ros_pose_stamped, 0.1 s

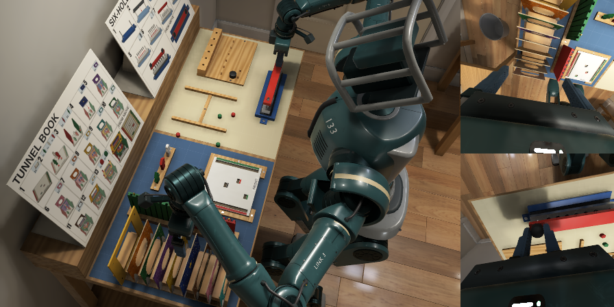R 304 -384 898, 0 1 -100, -5 100 1, 26. L 384 372 1084, -1 0 -100, 0 -100 0, 110. Base. Camera 223 770 2067, 11 -53 -84, -97 -26 4
right_pose: {position: {x: 0.3045, y: -0.3839, z: 0.8983}, orientation: {x: -0.025, y: 1.000, z: 0.006, w: 0.001}}
right_gripper: {position: 0.0257}
left_pose: {position: {x: 0.3843, y: 0.3721, z: 1.0836}, orientation: {x: -1.000, y: 0.000, z: 0.006, w: 0.000}}
left_gripper: {position: 0.1100}
base: {forward: 0.0000, left: 0.0000, turn_left: 0.000}

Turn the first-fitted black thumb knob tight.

right_pose: {position: {x: 0.3045, y: -0.3836, z: 0.8984}, orientation: {x: -0.024, y: 1.000, z: 0.006, w: 0.001}}
right_gripper: {position: 0.0000}
left_pose: {position: {x: 0.3846, y: 0.3720, z: 1.0834}, orientation: {x: -1.000, y: 0.001, z: 0.006, w: 0.000}}
base: {forward: -0.0001, left: -0.0001, turn_left: 0.000}
